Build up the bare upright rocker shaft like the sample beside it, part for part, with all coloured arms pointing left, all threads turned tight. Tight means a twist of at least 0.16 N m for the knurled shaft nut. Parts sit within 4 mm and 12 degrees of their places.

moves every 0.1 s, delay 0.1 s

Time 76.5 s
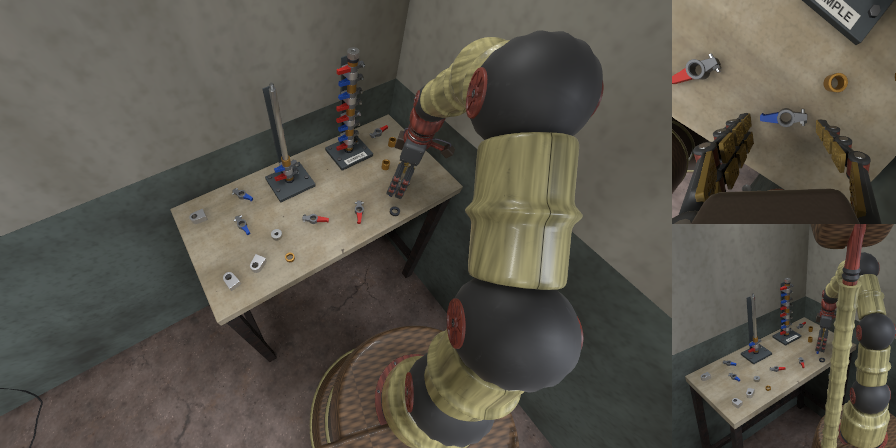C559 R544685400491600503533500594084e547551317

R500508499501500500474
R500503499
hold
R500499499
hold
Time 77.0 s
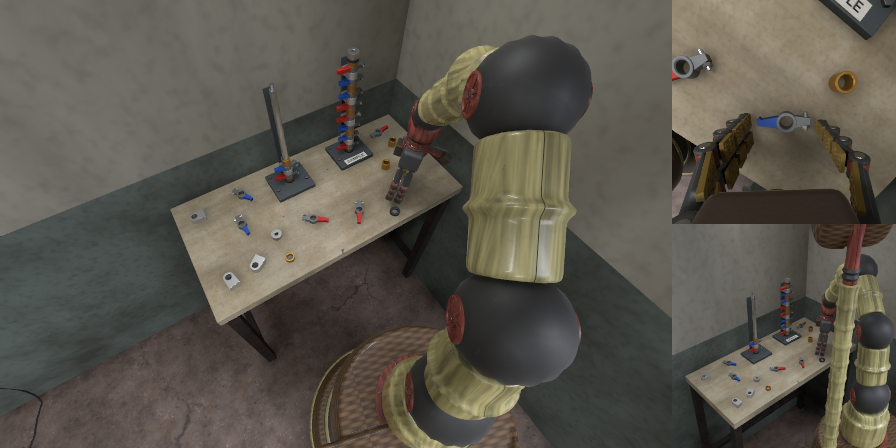C559 R544690400491599504533500594084e547553319

hold
hold
hold
hold
hold
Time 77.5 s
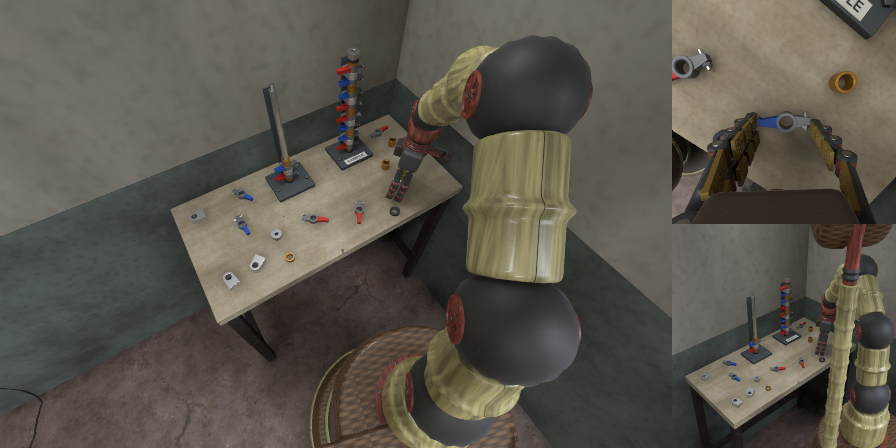C559 R544690400491599504533500594068e547553319

hold
hold
R499499499
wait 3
R499485499
R497470499
R488452498500502500500
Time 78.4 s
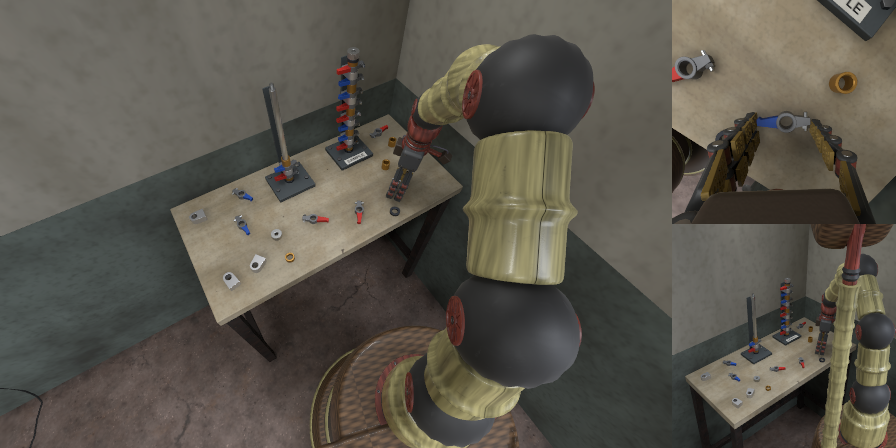C559 R544688400491599504533500594068e546552318

R478445495499505500500
R468439495500509500500
R463439495499512500500
R458441496499514500500
R456443497499514500500
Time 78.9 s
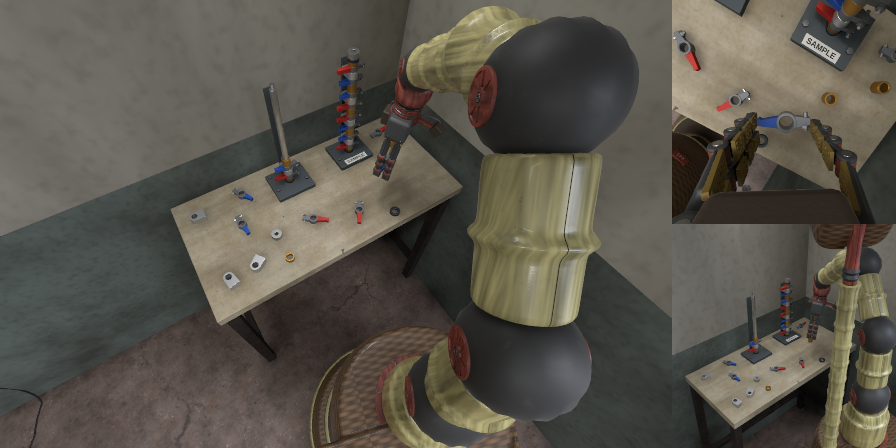C559 R531661398492600505546500589068e542542305

R454444498500514501500
R453444499500514501500
R452445500499514501500
R451446501499514501500
R450449503500514501500
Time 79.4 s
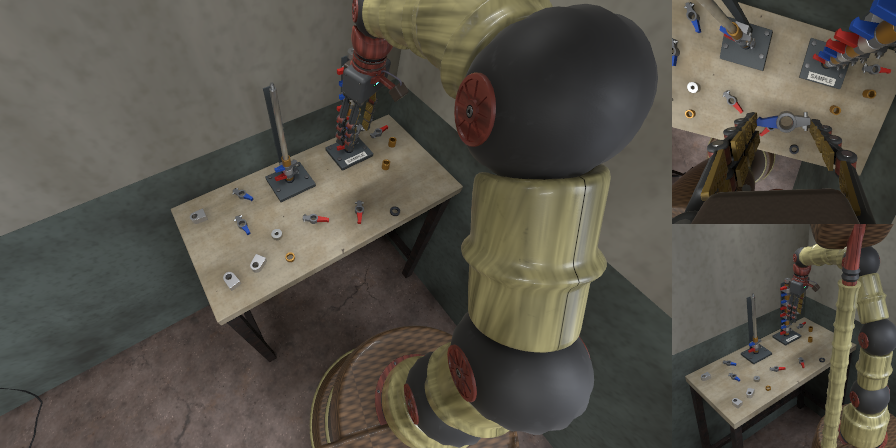C559 R508634398494600506566500575068e536536296

R449450504500514501500
R448452505500514501500
R447454507500514501500
R448458508500511501500
R450463509500507501500
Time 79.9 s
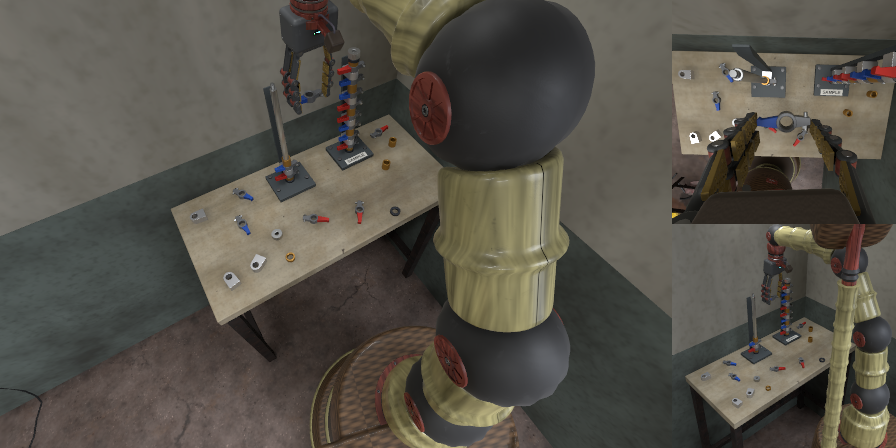C559 R482610400495600508582499557068e528536298

R458473508
R467484508501501501500
R481497505
R491505502
hold
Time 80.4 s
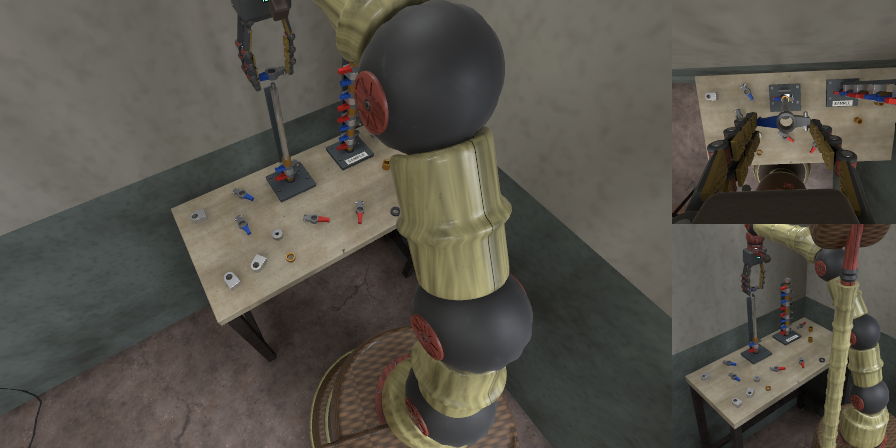C559 R465602403495600509585500553068e519540306

R501501499
hold
hold
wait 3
R503498500
hold
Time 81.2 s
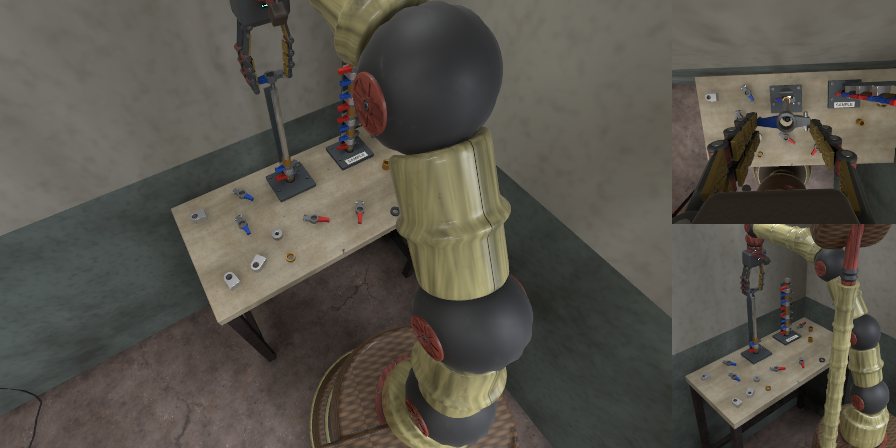C559 R464603403495599509585500553068e518540306

hold
hold
R501503498
R502507498
R502511499
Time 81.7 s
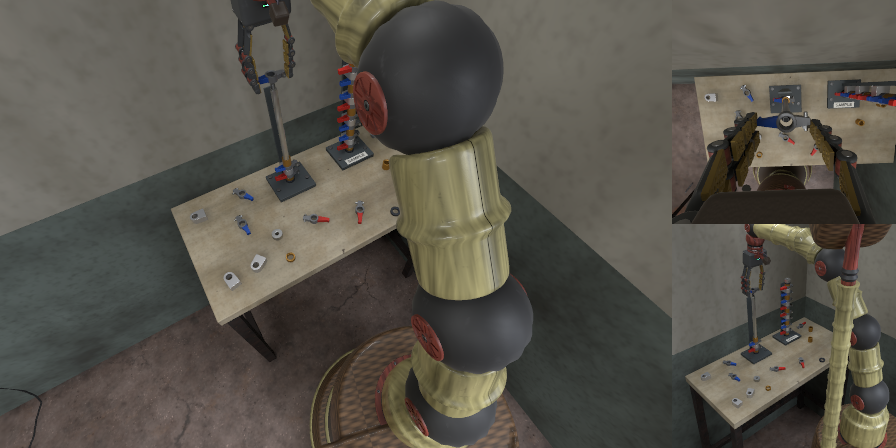C559 R465604404495599509585500553068e518540306

R502510499
R501510499
R501508499
hold
R502501499
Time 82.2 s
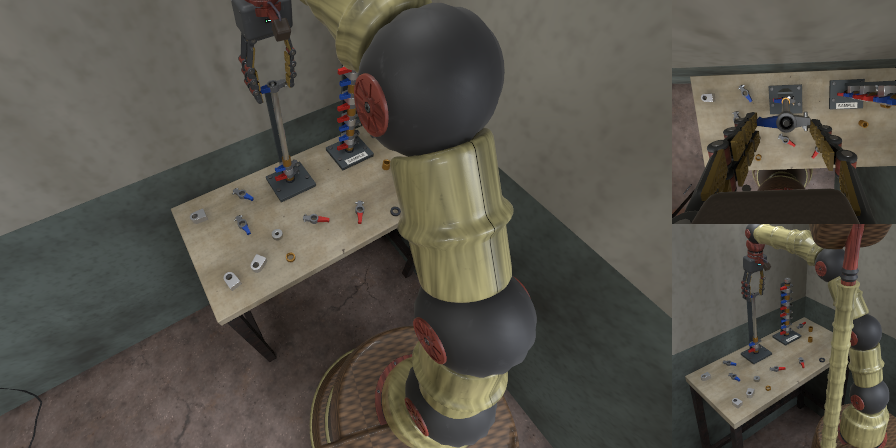C559 R465609403495599509585500553068e519540305

hold
hold
R502506499501500501500
R502515499503500502500
R502524498507500504500
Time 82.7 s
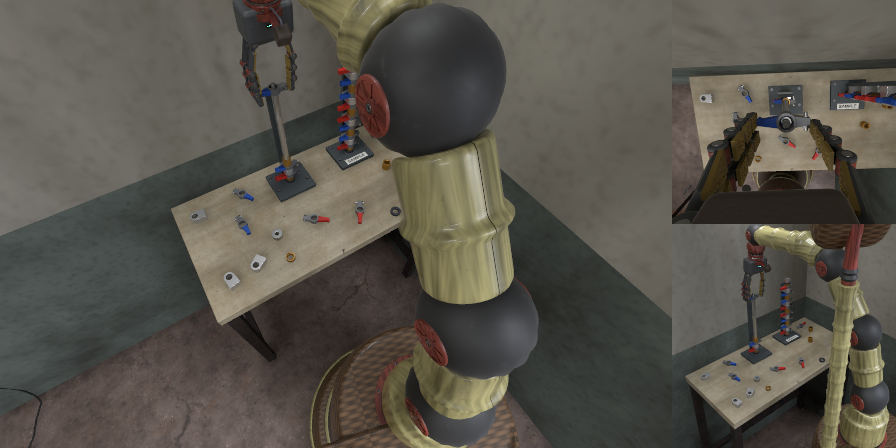C559 R465612403494599509585500553068e519540305

R503527498510500506500
R503531497511500507500
R503532498511500507500
R503532498510501506500
R502532498508501505500
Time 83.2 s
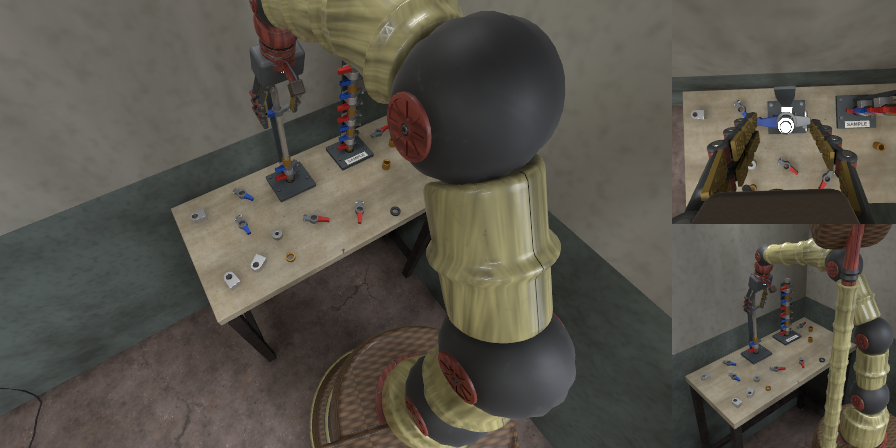C559 R465628403483595526584500554068e524537296

R502537499506501503500
R502543499
R502547499
R502546500
R502541500
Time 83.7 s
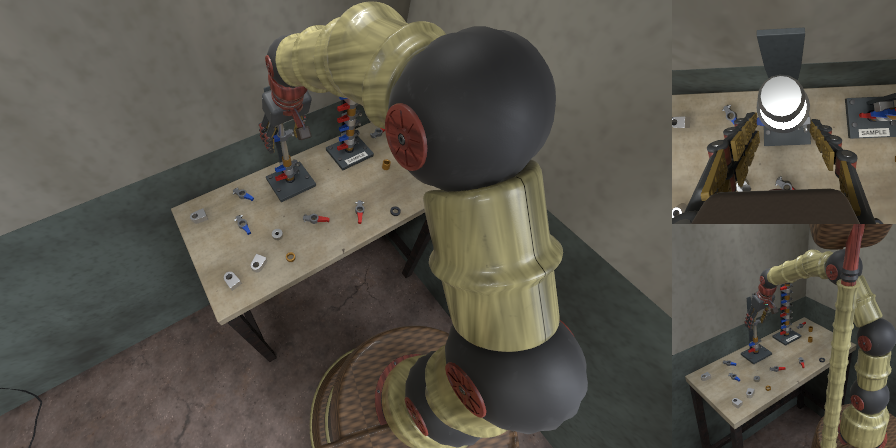C559 R465649403479592532585500553068e524539297

R502535500
R502525500
R502517500500500500512
R502508500
hold
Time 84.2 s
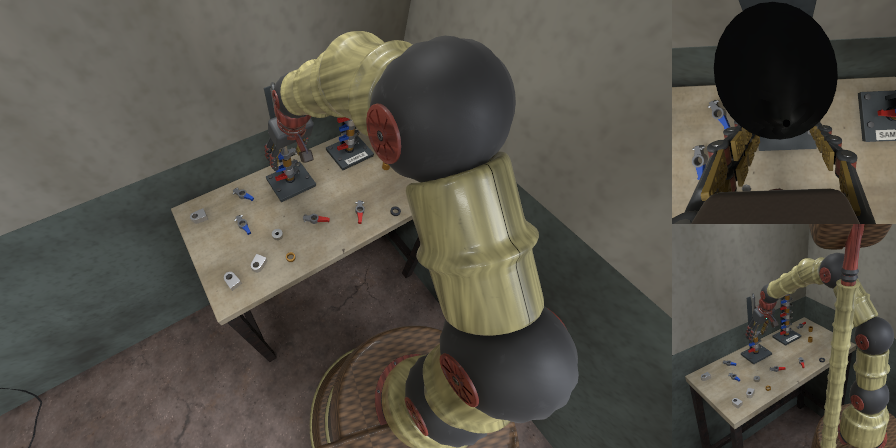C559 R465663403479592532585500553068e521544302

hold
hold
hold
hold
hold
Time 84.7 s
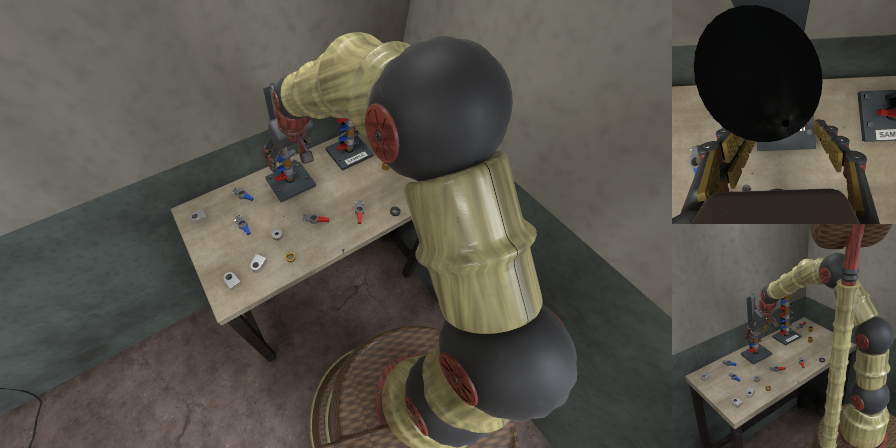C559 R465664403480592532585500553080e521544302

hold
hold
R505490492
R509483483500500500466
R511478474500502500500
R508482466500505500500
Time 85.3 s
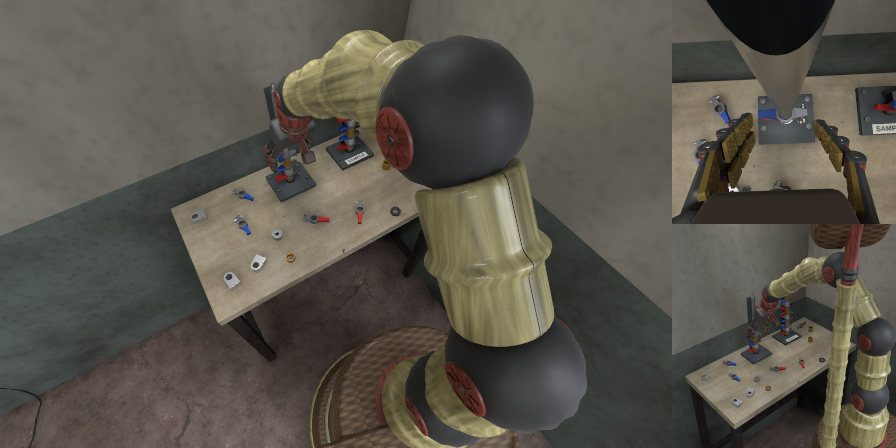C559 R467660399480592532585500553080e523542299

R501490456500511500500
R495498446500518500500
R489504441500522500500
R485507442500524500500
R482510443500525500500
